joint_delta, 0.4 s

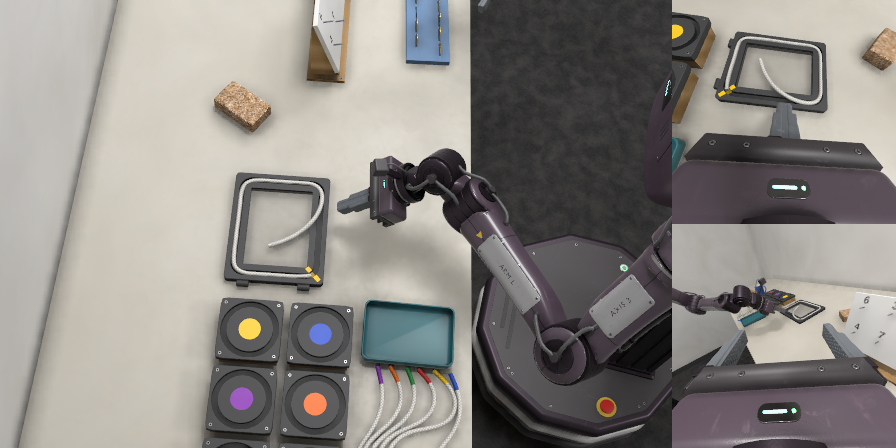R joints 40 82 -62 98 -9 55 -110, 505 -248 221, 30 94 -15, 93 -32 -17, 110. L joints 24 31 -51 102 19 -71 -131, 600 156 68, 72 18 -67, 24 -97 0, 0. Torso joints 750. Camera 477 867 1467, 8 -43 -90, -97 -26 3

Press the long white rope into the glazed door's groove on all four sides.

R500499500498499501499500 L521443528424471514488501
